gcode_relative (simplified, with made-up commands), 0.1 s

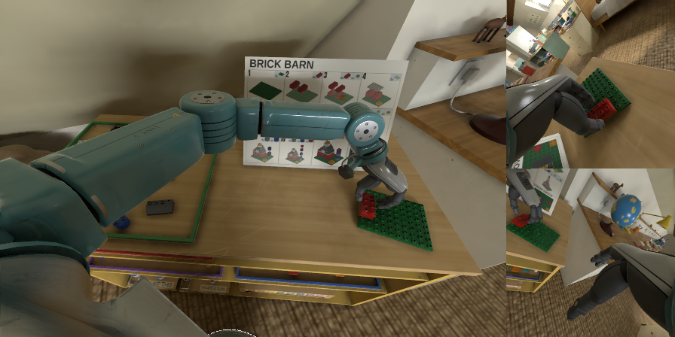R 455 -355 199, 0 0 -100, 100 0 0, 96, tips 15 -12 123, 21 106 124, 4 106 125. L 605 -72 38, 1 0 -100, -20 98 0, 35, tips 15 -21 124, 20 -72 125, 5 -72 125. Base. Head 32 49. Camera 230 41 456, 56 35 -76, 53 -85 0

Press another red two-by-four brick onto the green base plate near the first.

T2 G91 G1 X-3.1 Y16.5 Z7.8 A0.0 B0.0 C0.0 S38.8
T2 M100 (thumb) 0.0 -1.4 0.0
T2 M100 (index) 1.1 1.2 0.0
T2 M100 (middle) 0.0 1.4 0.0
